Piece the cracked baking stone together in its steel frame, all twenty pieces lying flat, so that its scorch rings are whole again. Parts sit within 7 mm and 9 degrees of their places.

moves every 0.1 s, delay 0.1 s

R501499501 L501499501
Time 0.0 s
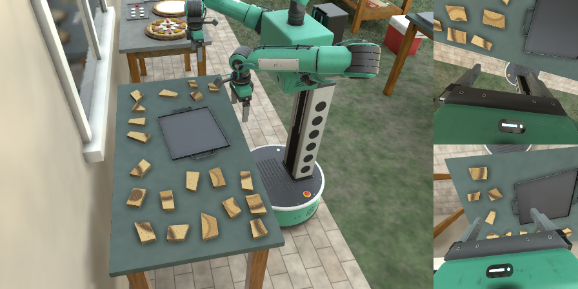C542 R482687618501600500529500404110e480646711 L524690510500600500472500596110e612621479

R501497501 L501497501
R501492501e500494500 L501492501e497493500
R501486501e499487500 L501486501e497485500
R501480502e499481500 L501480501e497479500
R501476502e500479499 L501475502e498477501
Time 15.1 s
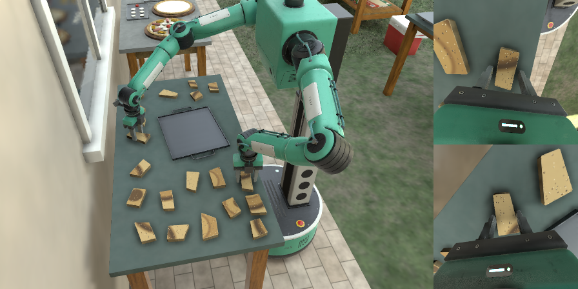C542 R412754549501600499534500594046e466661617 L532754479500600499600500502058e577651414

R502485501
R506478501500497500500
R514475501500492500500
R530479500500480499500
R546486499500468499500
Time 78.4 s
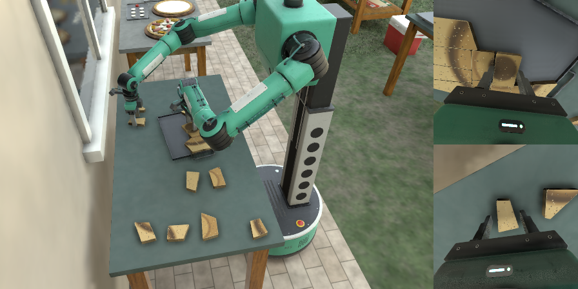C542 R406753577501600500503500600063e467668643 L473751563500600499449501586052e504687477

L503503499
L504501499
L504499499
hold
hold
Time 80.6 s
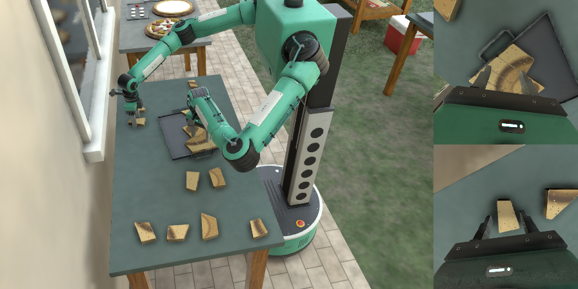C542 R406754576501600500503500600063e467669642 L486743529500600500412500547065e526684445

L523500441500473500500e551483461
L522502442499474500500e549479466
L520504446499475500500e547480472
L517506454500478500500e542483479
L514507464500482500500e532486486
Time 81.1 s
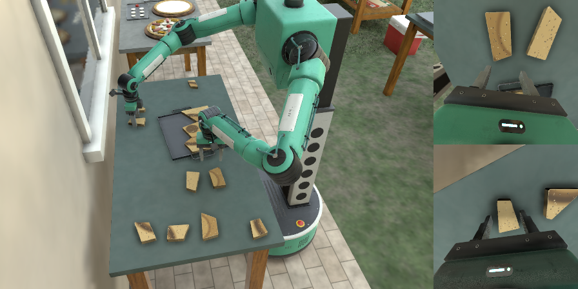C542 R406754576501600500503500600063e467669642 L498744497500600500400500499065e554675425

L510507474500487500500
L506506484499492500500
L504504493
L502502498500499500500
hold
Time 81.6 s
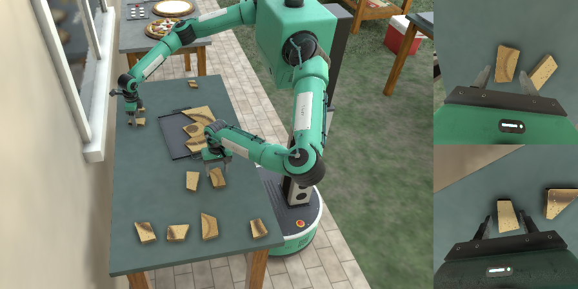C542 R406754576501600500503500600063e467669642 L503748484500600499403500477065e566670420

hold
hold
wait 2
L500499503
hold
hold
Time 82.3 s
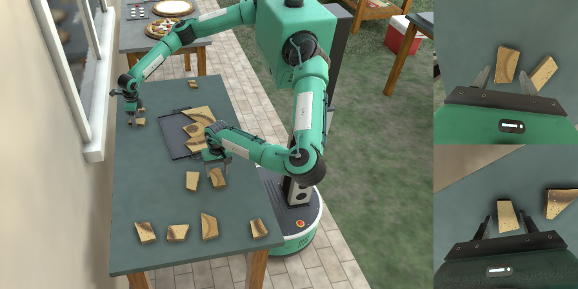C542 R406754576501600500503500600063e467669642 L503748484500600500403500477065e566670420

hold
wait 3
L500502501
L501506501
L501509501
L501509501
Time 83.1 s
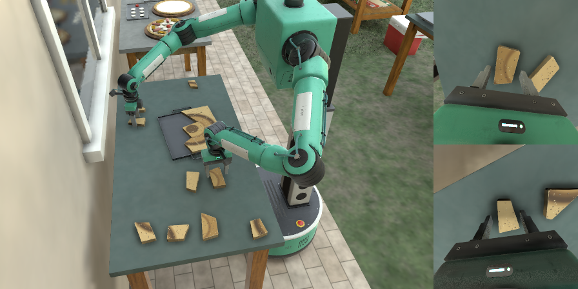C542 R406754576501600500503500600063e467669642 L503750484500600500403500477065e566671420

L501508501
L501506501
L501503501
L501501501
hold
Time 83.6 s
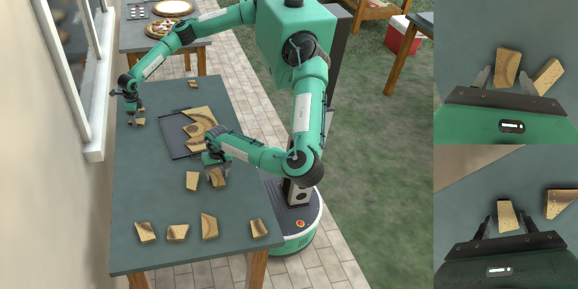C542 R406754576501600500503500600063e467669642 L503754484500600500403500477065e565672421

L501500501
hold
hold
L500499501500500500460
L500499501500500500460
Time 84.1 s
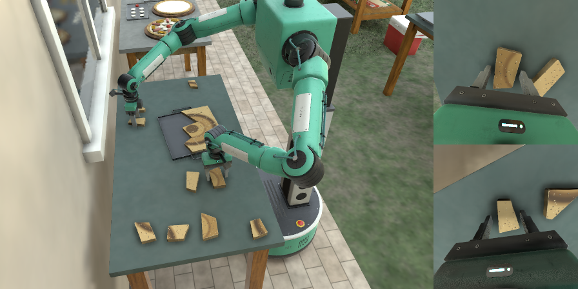C542 R406754576501600500503500600063e467669642 L503754484500600500403500477065e565673421

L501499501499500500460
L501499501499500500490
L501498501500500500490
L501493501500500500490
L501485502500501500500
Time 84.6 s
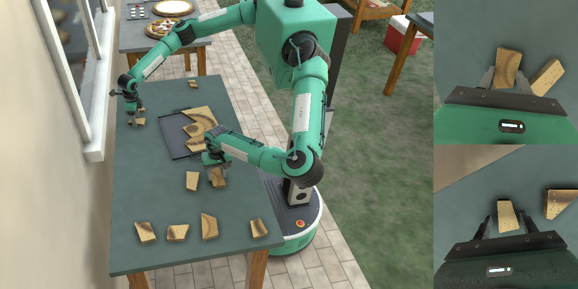C542 R406754576501600500503500600063e467669642 L503754484500600499403500477048e565673421

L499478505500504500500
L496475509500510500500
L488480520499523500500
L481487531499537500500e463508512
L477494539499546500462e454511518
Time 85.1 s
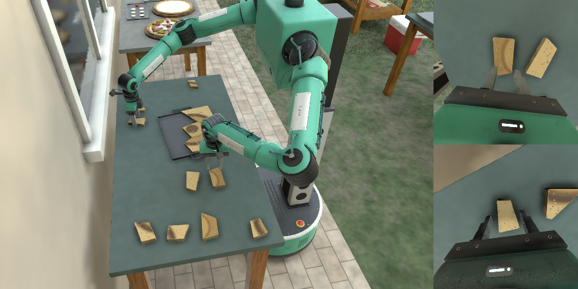C542 R406753576501600500503500600063e467669642 L499744490500600499400500502038e562671421

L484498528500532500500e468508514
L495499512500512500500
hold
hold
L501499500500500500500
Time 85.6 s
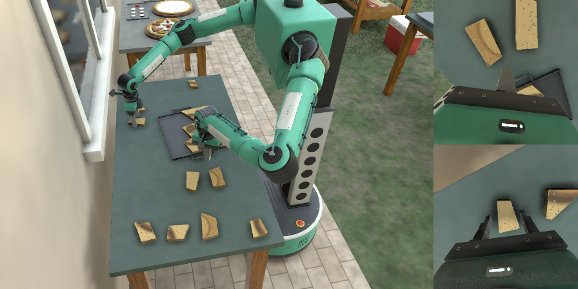C542 R406753576501600500503500600063e467669642 L493743499500600499408500538000e549674426

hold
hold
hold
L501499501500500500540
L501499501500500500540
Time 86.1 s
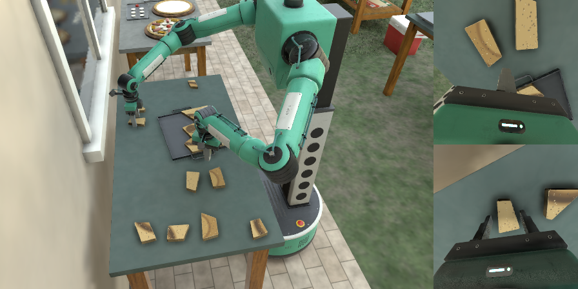C542 R406754576501600500503500600063e467669642 L493743499500600499408500538000e549674426

L501499501500500500540
L501499501500500500540
L501499501500500500526
hold
hold
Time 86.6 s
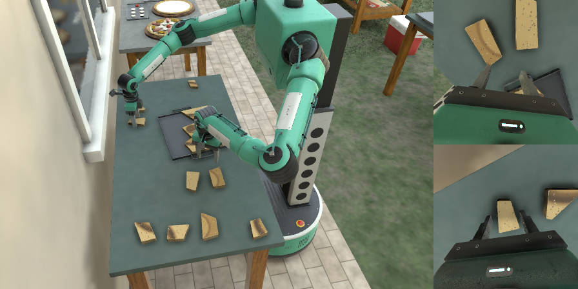C542 R406754576501600500503500600063e467669642 L493743499500600499408500539066e549674426

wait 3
L502499499500498500500
L504499496500495500500
L507499490500488500500
L510500485500482501500
L513501481500477500500
L514502480500476500500
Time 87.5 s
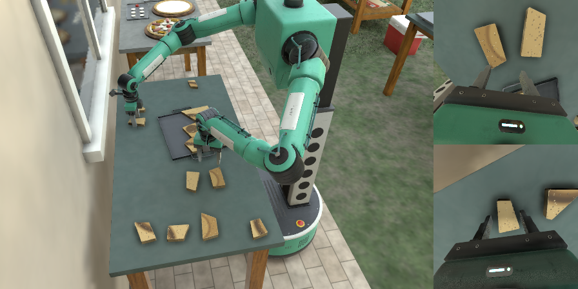C542 R406754576501600500503500600063e467669642 L496743495500600499403500523066e554673424

L513504481500478500500
L511507484500481500500
L508507489500486500500
L506507493500490500500
L504505496500494500500
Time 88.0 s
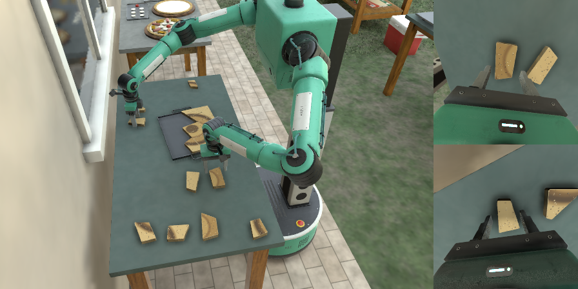C542 R406754576501600500503500600063e467669642 L502746485500600500401500485066e565670420

L502503499
L501501501
hold
L501499501
hold
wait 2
